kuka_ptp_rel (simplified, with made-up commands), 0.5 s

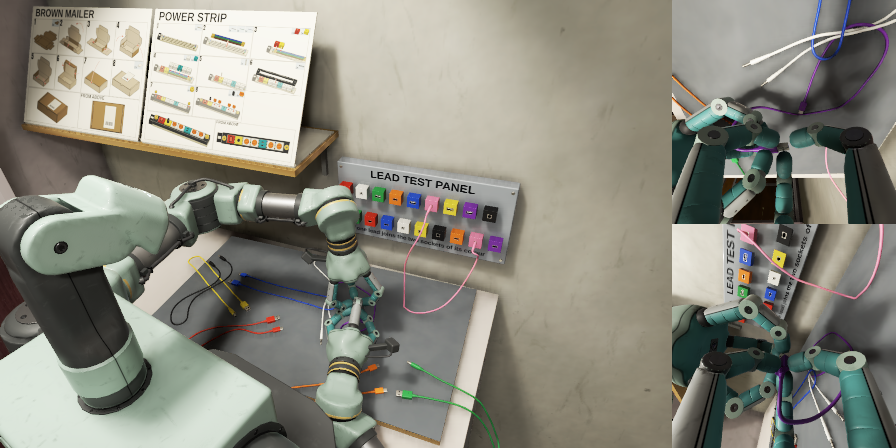R joints 24 20 -64 119 -29 -59 -86, 507 39 110, 91 42 4, -4 19 -98, 9, tips 0 -12 132, 12 6 132, -10 7 132. L joints 87 23 -87 95 -124 101 83, 518 47 107, 5 -13 -99, 74 67 -5, 18, tips 0 16 131, 14 -6 130, -17 -10 132. Torso joints 326. Base. Camera -73 -357 799, 66 50 -56, 57 -82 -6

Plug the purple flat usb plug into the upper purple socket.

R: GRIP(0.0)
R: SET_thumb({thumb_x 0.0, thumb_y 1.5, thumb_z -1.5})
R: SET_index({index_x -1.8, index_y -0.4, index_z -2.0})
R: SET_middle({middle_x 1.1, middle_y -0.9, middle_z -2.1})
L: PTP_REL {A1 0.10, A2 0.02, A3 0.00, A4 -0.20, A5 0.11, A6 0.03, A7 -0.23}
L: GRIP(31.1)
L: SET_thumb({thumb_x 0.0, thumb_y 3.4, thumb_z 1.0})
L: SET_index({index_x 6.0, index_y -7.1, index_z 3.4})
